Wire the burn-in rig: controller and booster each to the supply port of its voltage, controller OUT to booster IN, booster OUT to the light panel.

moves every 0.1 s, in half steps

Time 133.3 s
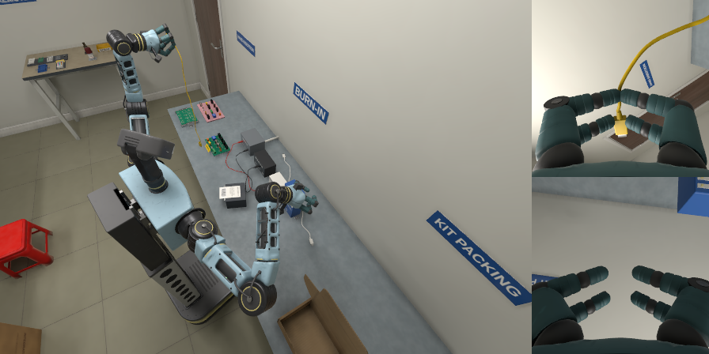C550 R546685382575557532453514587025t519480609i519520609m481520609r481480609e497686295 L405605524572522566448580529000t519506609i519494609m481486608r481514608e351667493

L609496381537558528500
L609502381535558524500
L609504381531558519500
L609504381519556511500e554490503
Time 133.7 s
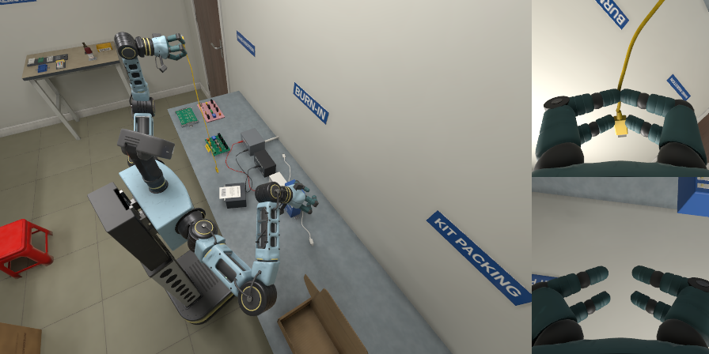C550 R546685382575557532453514587025t519480609i519520609m481520609r481480609e497686295 L423604505586523546451564560000t519506609i519493609m481486608r481514608e359665493

L611502381508552504500e558490501
L611502383502544502500
L611502383506534504500
L611504387527522511500
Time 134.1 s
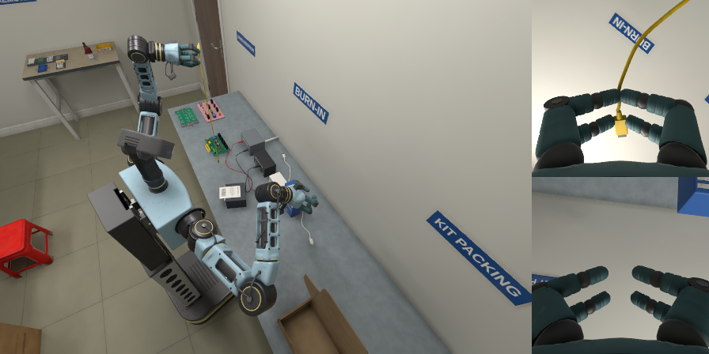C550 R546686382575557532453514587025t519480609i519520609m481520609r481480609e497686295 L441605486594524525466559573000t519506609i519493609m481486608r481514608e369662493

L609506391549512518500
L600506401559502521500
L588504412559498521500
L569502431547496516500
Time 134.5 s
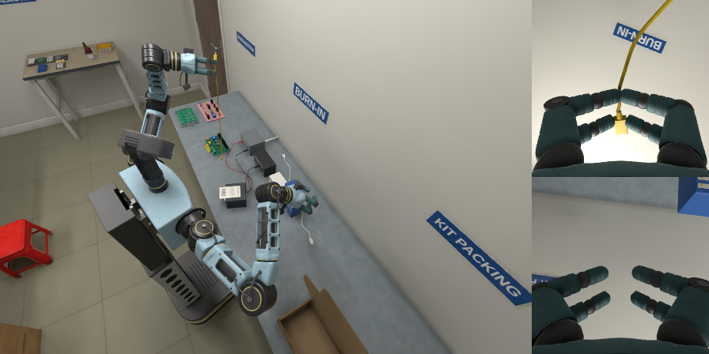C550 R546686382575558532453514587025t519480609i519520609m481520609r481480609e497686295 L458606470592527528464533587000t519506609i519493609m481486608r481514608e381654487

L548500452533498510500
L525500473
hold
hold
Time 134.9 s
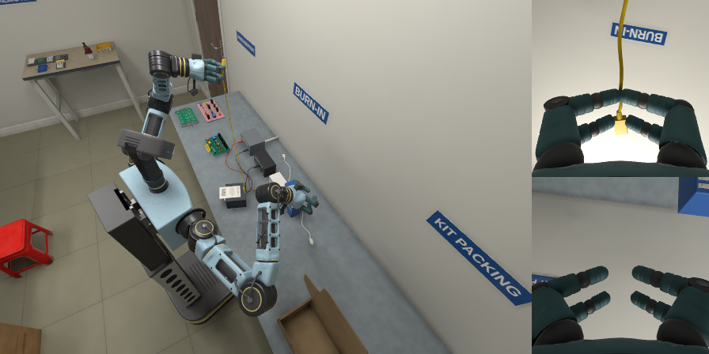C550 R546686382575558532453514587025t519480609i519520609m481520609r481480609e497686295 L465606463590527533461518590000t519506609i519493609m481486608r481514608e386651483

hold
hold
hold
hold
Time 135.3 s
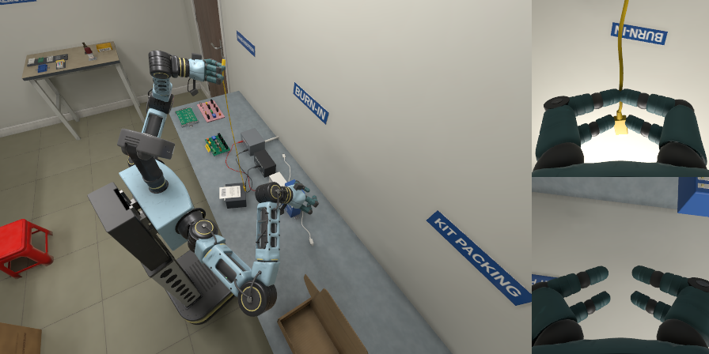C550 R546686382575558532453514587025t519480609i519520609m481520609r481480609e497686295 L465606463591527533462518591000t519506609i519494609m481486608r481514608e386651483

hold
L494500502
hold
hold
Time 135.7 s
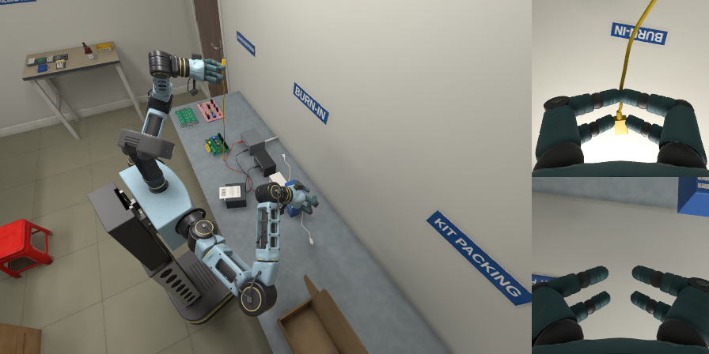C550 R546686382575558532453514587025t519480609i519520609m481520609r481480609e497686295 L465606464591527533462518591000t519506609i519494609m481486608r481514608e386651484

hold
hold
hold
hold
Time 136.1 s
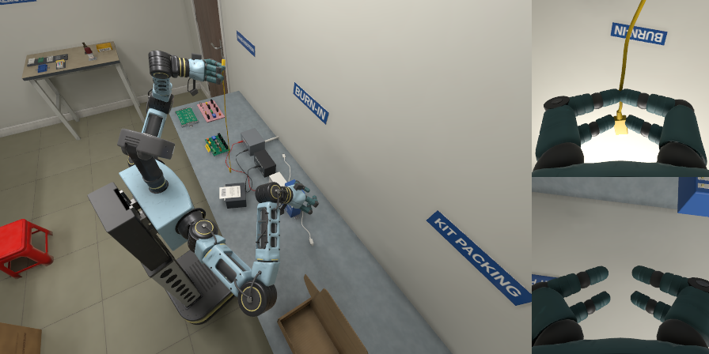C550 R546686382575558532453514587025t519480609i519520609m481520609r481480609e497686295 L465606464591527533462518591000t519506609i519494609m481486608r481514608e386651484

B500497498
B498489491
B496477481
B494465471
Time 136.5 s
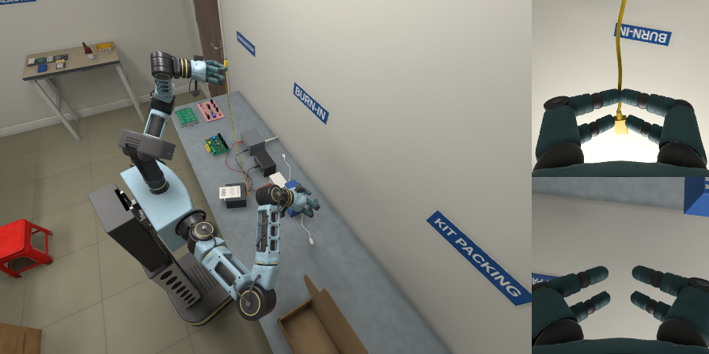C550 R548685375576557529455514588025t519480609i519520609m481520609r481480609e497686289 L468607460592526530464519591000t519506609i519494609m481486608r481514608e391651480

B493455463
B492448458
L500498494 B491445456
B491446457
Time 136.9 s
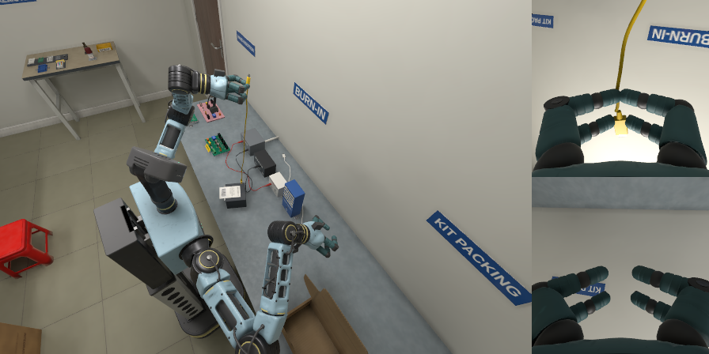C550 R559686337579558520466514593025t519480609i519520609m481520609r481480609e497686259 L491606430594527519475518595000t519506609i519494609m481486608r481514608e415651462

B492452460
B493460466
L492500508500500500500 B495470475
L492500510 B497482486
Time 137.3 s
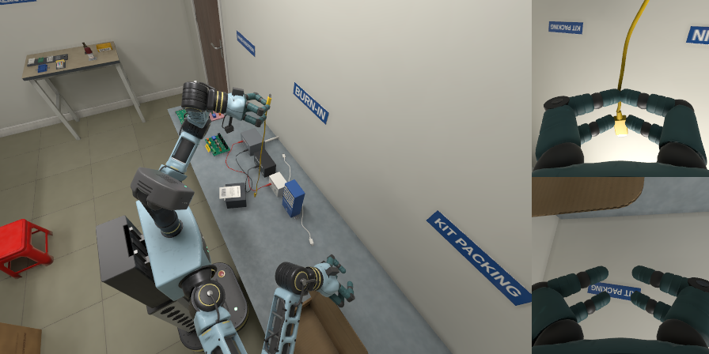C550 R564686304581558512476513596025t519480609i519520609m481520609r481480609e495686234 L505606404596527510485518597000t519506609i519494609m481486608r481514608e433651444

hold
hold
hold
hold
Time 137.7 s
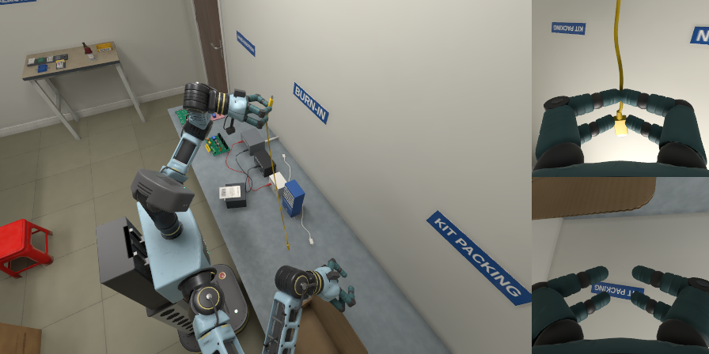C550 R564685304581557512476514596025t519480609i519520609m481520609r481480609e495686232 L506606404596527509486518597000t519506609i519494609m481486608r481514608e434651443

hold
hold
hold
hold
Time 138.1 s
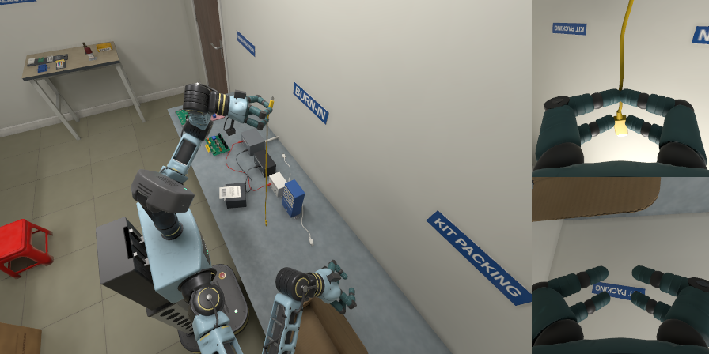C550 R564686302581558512477513596025t519480609i519520609m481520609r481480609e494686232 L506606402596527509486518597000t519506609i519494609m481486608r481514608e435651442

hold
hold
hold
hold
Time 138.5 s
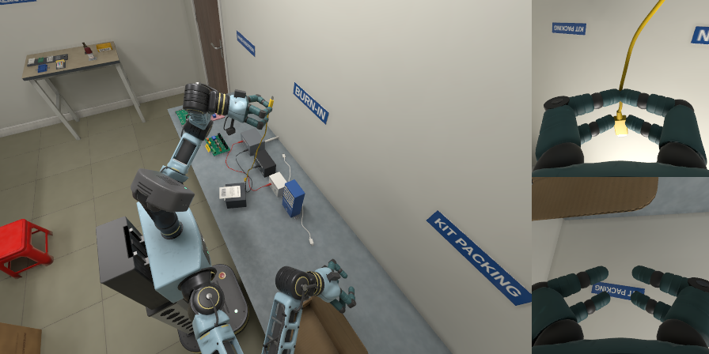C550 R564686303581558512477514596025t519480609i519520609m481520609r481480609e494686232 L506606403596527509486518597000t519506609i519494609m481486608r481514608e434651442

hold
hold
hold
L496502502
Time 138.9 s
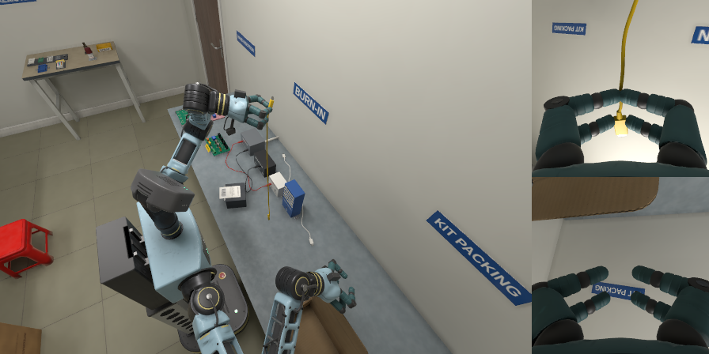C550 R564686303581558512477514596025t519480609i519520609m481520609r481480609e494686232 L506606403596527509486518597000t519506609i519494609m481486608r481514608e434651442

L496520500500500502500
L496546502500500504500
L494586504500498510500
L490620510503498518500
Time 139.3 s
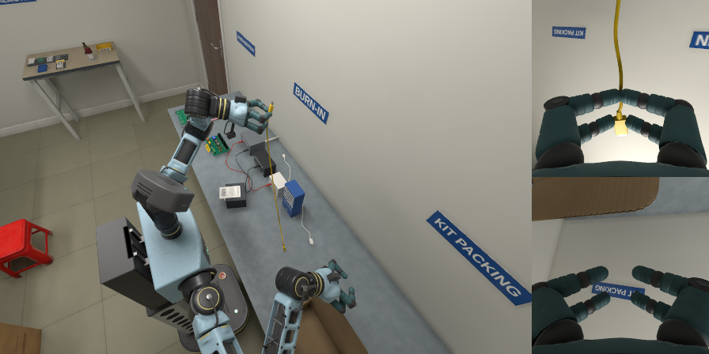C550 R564686303581558512477514596025t519480609i519520609m481520609r481480609e494686232 L506612403595529509485517597000t519506609i519494609m481486608r481514608e434654445

L485644521503496526500
L480654533505494532500
L474654547506492538500
L469650560508492542500e458558544
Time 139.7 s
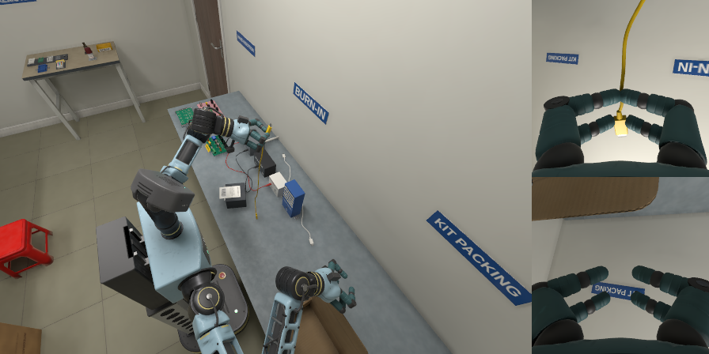C550 R564686303581558512476514596025t519480609i519520609m481520609r481480609e494686232 L504636407590542513480512597000t519506609i519494609m481486608r481514608e431664452

L463642572508490544500
L460638580510490544500
L456632588510490546500
L456628592508490546500
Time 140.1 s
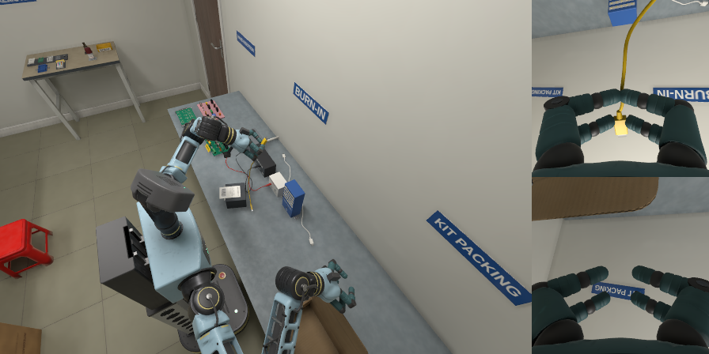C550 R564686303581558512476514596025t519480609i519520609m481520609r481480609e494686232 L498659420577560520474502596000t519506609i519494609m481486608r481514608e423673459

L454626596506490548500
L455624598504490548500
L453624598502492548500
L453624598498494548500
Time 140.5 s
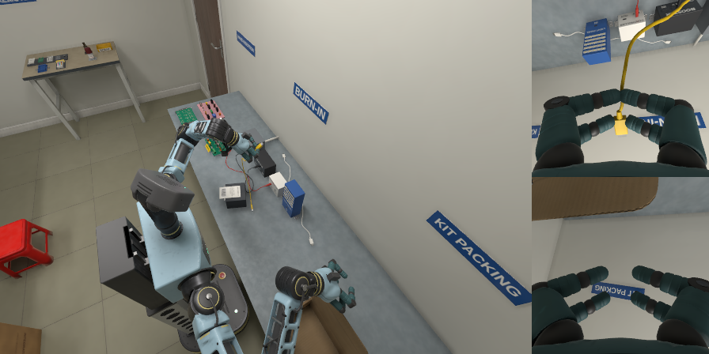C550 R564686303581558512476514596025t519480609i519520609m481520609r481480609e494686232 L491680436559577525470492595000t519506609i519494609m481486608r481514608e412682463

L453624598494494548500
L453624598490496549500
L453626598486496547500
L455626598484498545500
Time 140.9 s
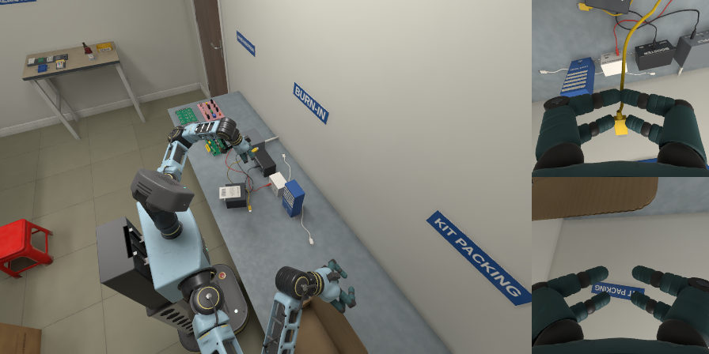C550 R564685303581557512476514596025t519480609i519520609m481520609r481480609e494686232 L483700451536591522470488595000t519506609i519494609m481486608r481514608e402688464

L455626598480498543500
L455626600478498539500e472516499
L455626600476498537500
L457626600478498533500
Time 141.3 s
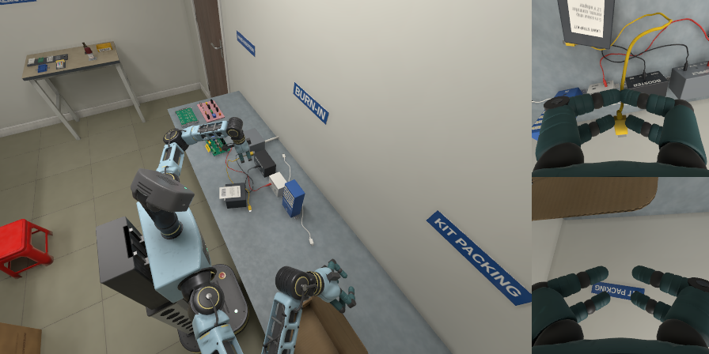C550 R564685303581557512476514596025t519480609i519520609m481520609r481480609e494686232 L476721467514598511472494596000t519506609i519493609m481486608r481514608e396691463

L459628600481500525500
L461628600485498519500
L463630598
L468632596498494504500
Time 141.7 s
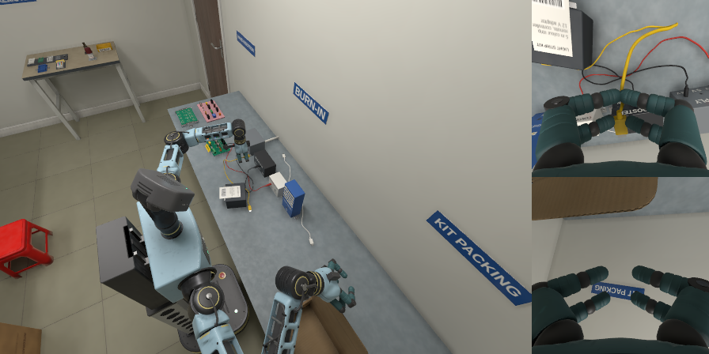C550 R564685303581557512477514596025t519480609i519520609m481520609r481480609e494686232 L470742483501600500472500596000t519506609i519493609m481486608r481514608e395695463

L478636593502492500500
L490638587504488496500
L505632574506488496500
L519618557506490496500
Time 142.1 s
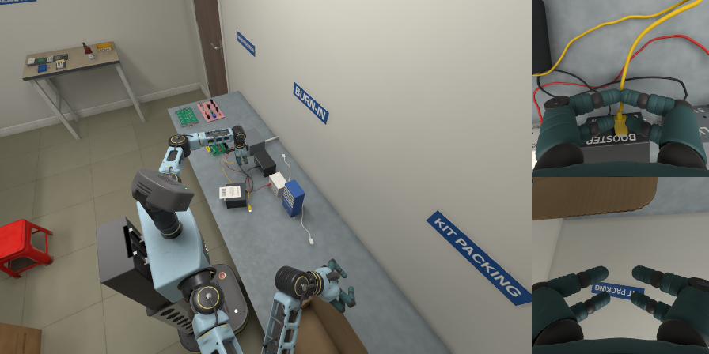C550 R564685303581557512477514596025t519480609i519520609m481520609r481480609e494686232 L467764497501600499467501594000t519506609i519493609m481486608r481514608e399701463

L526592539506492496500
L525564523
L518536509
hold
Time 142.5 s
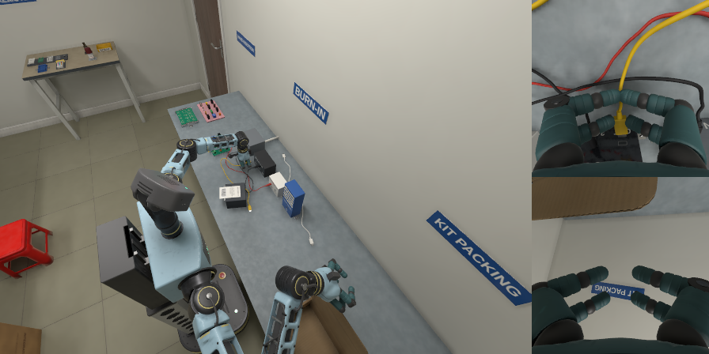C550 R564686303581558512477514596025t519480609i519520609m481520609r481480609e494686232 L471777503502600501464500593000t519506609i519493609m481486608r481514608e406706462

hold
hold
hold
hold
hold
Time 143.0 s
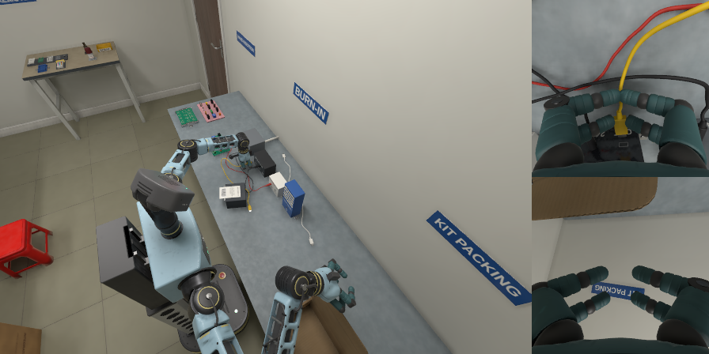C550 R564685303581557511477514596025t519480609i519520609m481520609r481480609e494686232 L472777503503600502464499593000t519506609i519493609m481486608r481514608e406706462

L502498498e506494502
L502496498
L502496498
hold
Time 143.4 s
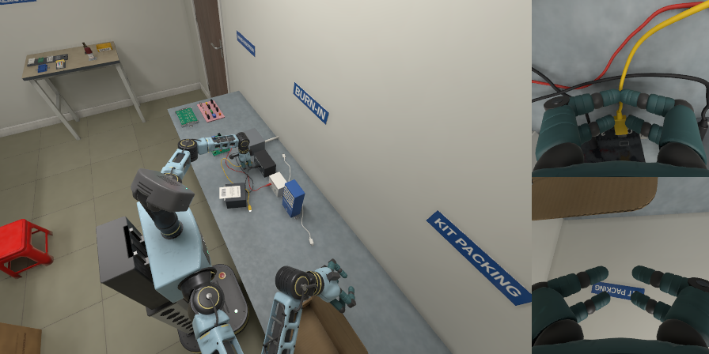C550 R564685303581557511477514596025t519480609i519520609m481520609r481480609e494686232 L472777503503600502464499593000t519506609i519493609m481486608r481514608e407705462

L500498498
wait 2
L504500502500498500500t500492494i500511491m500511493r500489493
L510500508t500491493i500513489m500513491r500488491
L514500509r500487491
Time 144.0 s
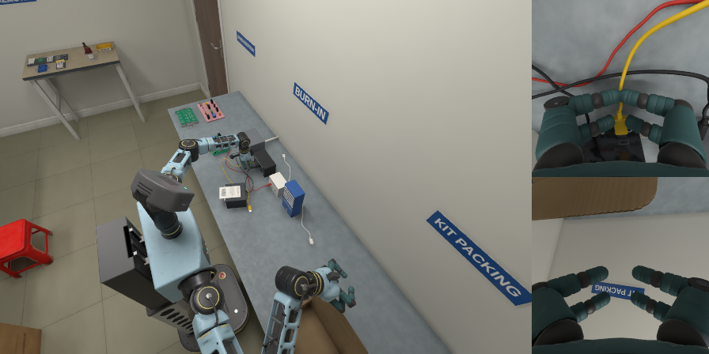C550 R564685303581557511477514596025t519480609i519520609m481520609r481480609e494686232 L473777503503600502463499593000t519505609i519494609m481486608r481513608e408705462

L516500509
L514498507
L510498506
L508498504502500498500
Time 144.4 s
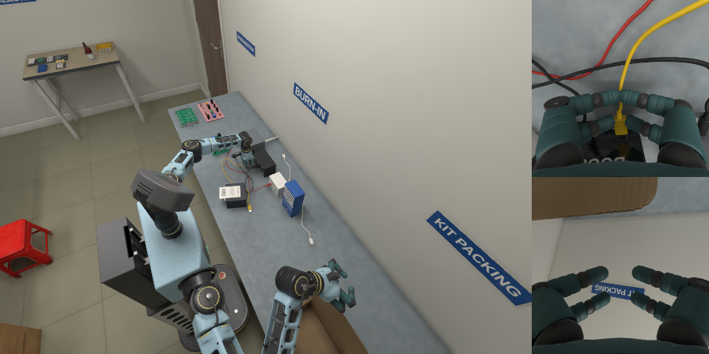C550 R564685303581557512477514596025t519480609i519520609m481520609r481480609e494686232 L475777505503600502463499593000t519505609i519494609m481486608r481513608e412706461

L508498504
L508498504
L508498504
L510498504
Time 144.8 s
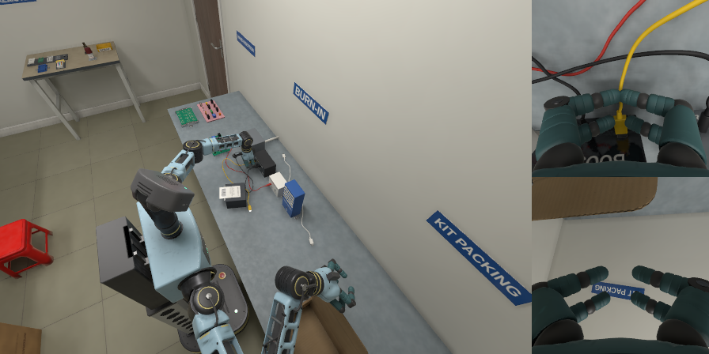C550 R564685303581557512477514596025t519480609i519520609m481520609r481480609e494686232 L477777505503600502463499593000t519505609i519494609m481486608r481513608e413706461

L512498503
L514498503
L514498503
L512498503
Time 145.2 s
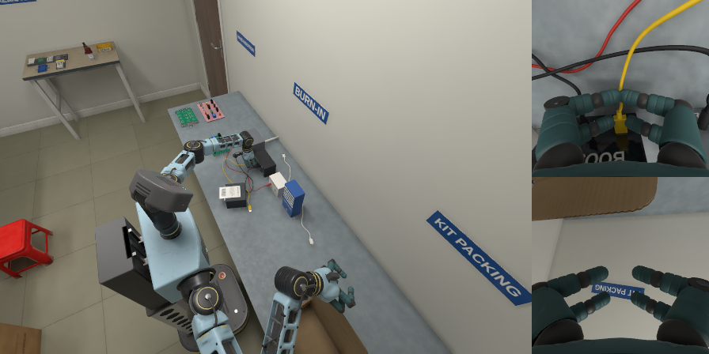C550 R564685303581557512477514596025t519480609i519520609m481520609r481480609e495686232 L477777506504600503463499593000t519505609i519494609m481486608r481513608e415707461

hold
hold
hold
hold
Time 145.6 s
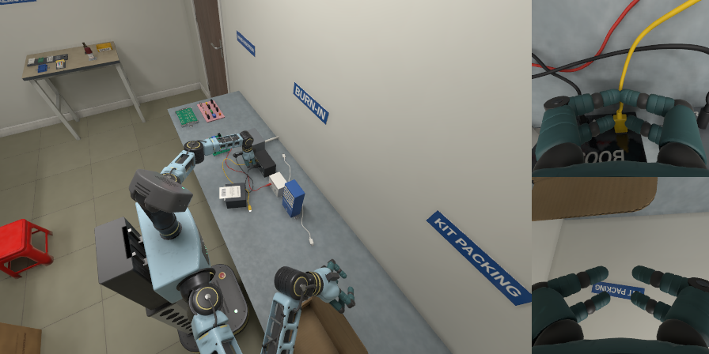C550 R563685303581557512477514596025t519480609i519520609m481520609r481480609e495686232 L478777506504600503463499593000t519505609i519494609m481486608r481513608e415707461

L512502501
L514504503
hold
hold
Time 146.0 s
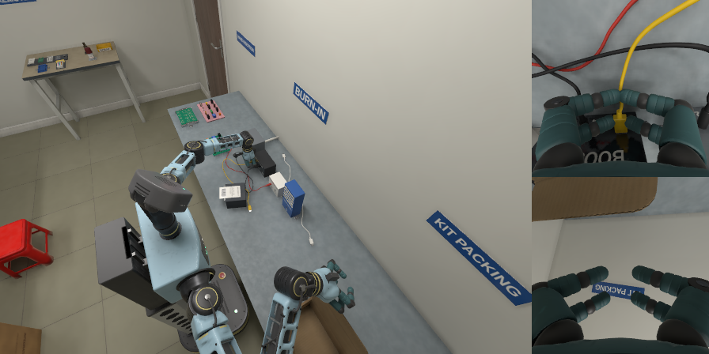C550 R563685303581557512477514596025t519480609i519520609m481520609r481480609e495686232 L478777506504600503463499593000t519505609i519494609m481486608r481513608e416707461

hold
hold
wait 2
L514502501t500488489i500518483m500518485r500483486
L516502501t500486487i500519480m500519483r500481483
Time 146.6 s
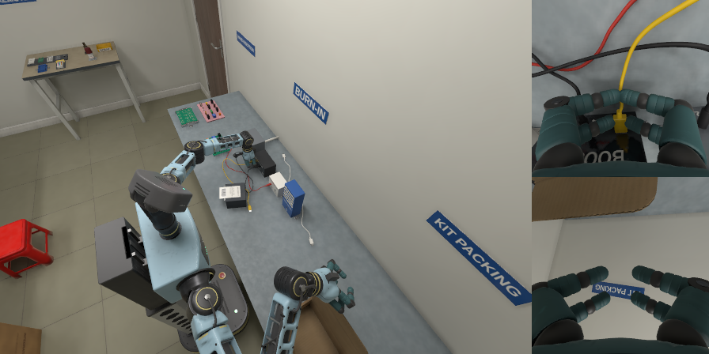C550 R563685303581557512477514596025t519480609i519520609m481520609r481480609e495686232 L478777506504600503463499593000t519505609i519494609m481486608r481513608e416707461

L518504503m500520483
L520504503
hold
hold
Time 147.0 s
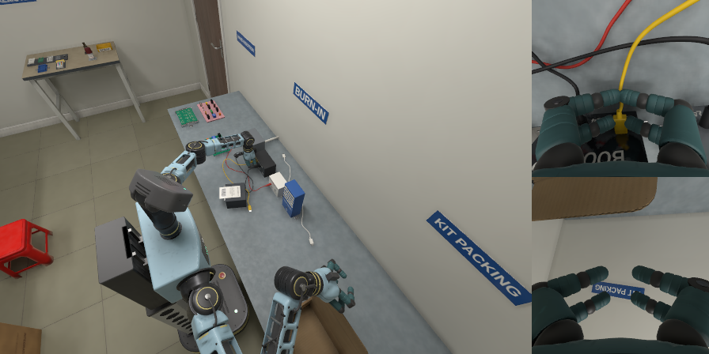C550 R563685303581557512477514596025t519480609i519520609m481520609r481480609e495686232 L479778506504600503462499593000t519505609i519494609m481487608r481513607e417707460

hold
hold
hold
L506498500
L500496498
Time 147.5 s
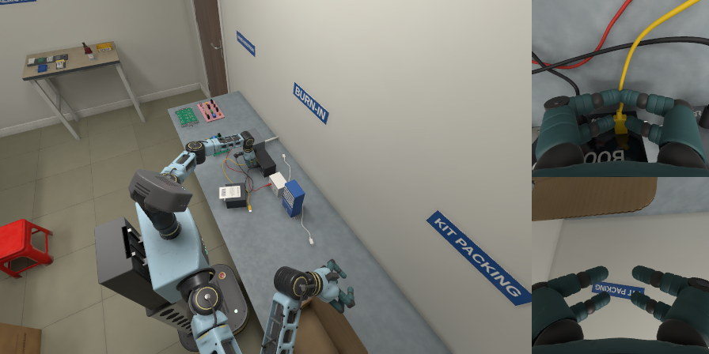C550 R563685303581557512477514596025t519480609i519520609m481520609r481480609e495686232 L479778506504600503462499593000t519505609i519494609m481487608r481513607e417707460

L496496496
L496496496
L496496496
hold
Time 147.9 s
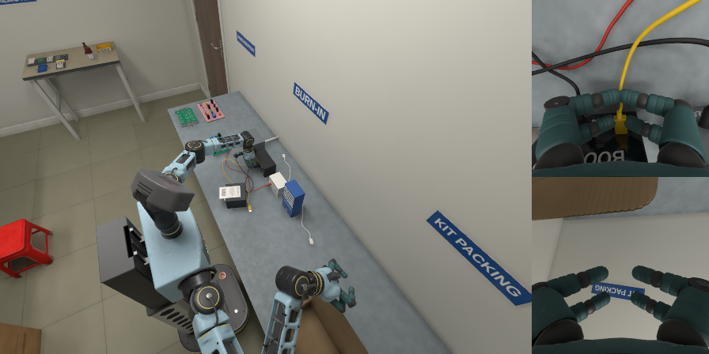C550 R564686303581558511477514596025t519480609i519520609m481520609r481480609e494686232 L479778506504600503463499593000t519505609i519494609m481487608r481513607e415707461

hold
Li500520480
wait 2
Lt500489489i500517483m500518485r500483486
L498498496500500500500t500499495i500506492m500509493r500491494
Lt500511499i500491499m500497499r500503500
Lt500515501i500485501m500493501r500508502
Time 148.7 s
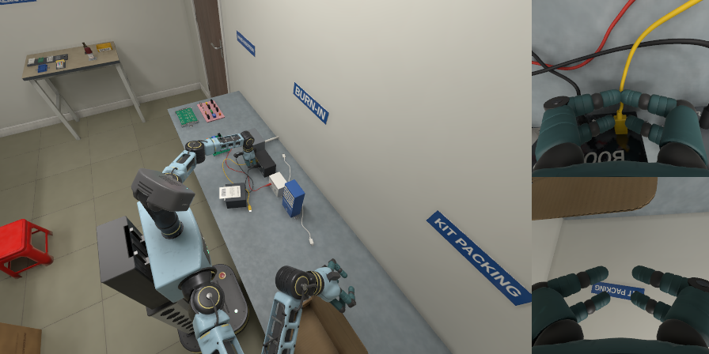C550 R564685303581557511477514596025t519480609i519520609m481520609r481480609e494686232 L478777506503600502462499593000t519508607i519494607m481486608r481514608e415707461

Lt500515502i500483502m500492501r500508501
L498498498t500508502i500490502r500507502
Lm500497501r500503501
hold
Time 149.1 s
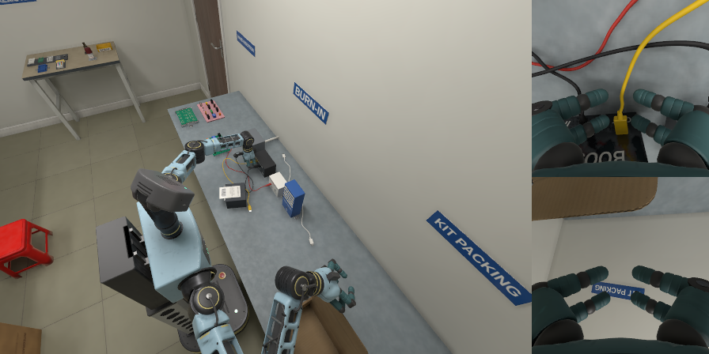C550 R564685303581557512477514596025t519480609i519520609m481520609r481480609e494686232 L478777506503600502462499593026t519521609i519479609m481478609r481522609e415707461

Lm500501500r500499500
Lm500501500
L496486498
L492466496
L488434491506508494500
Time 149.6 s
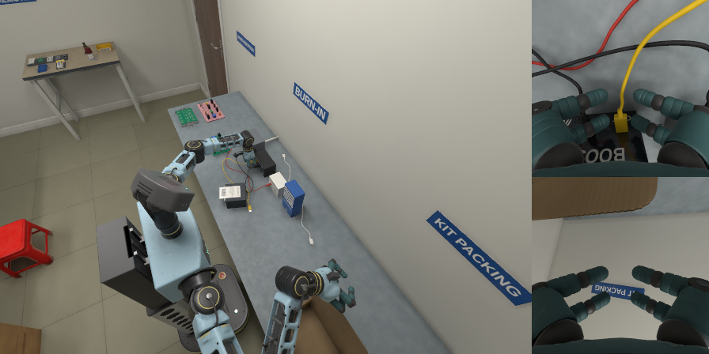C550 R564685303581557511477514596025t519480609i519520609m481520609r481480609e494686232 L478776506503600502463499593026t519521610i519479609m481479609r481521609e414706461

L481400483517520483500
L480384465533532472500
L483390443544542464500
L490414418552552462500
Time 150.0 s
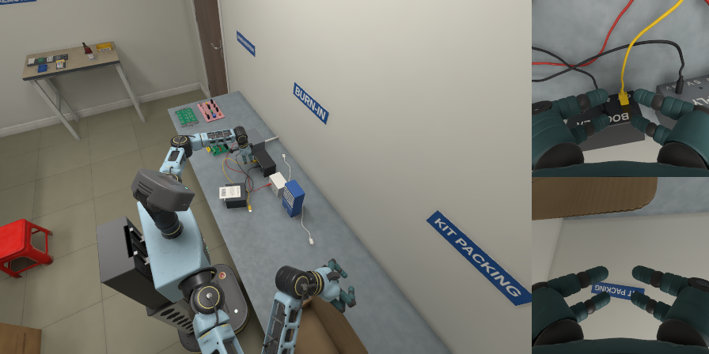C550 R564685303581557512477514596025t519480609i519520609m481520609r481480609e494686232 L476760502516597516475489596026t519521610i519479609m481479609r481521609e397699463

L497440398556558465500
L504462380557564475500
L510478365553568487500
L513488355550572504500
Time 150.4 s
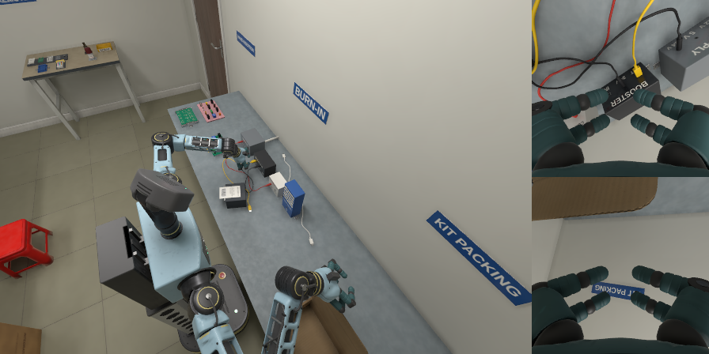C550 R564685303581557511477514596025t519480609i519520609m481520609r481480609e494686232 L476752489537586534499463593026t519521610i519479609m481479609r481521609e380693459

L515490353545574518500
L515492351541576528500
L515490351538576534500
L515492353530574541500
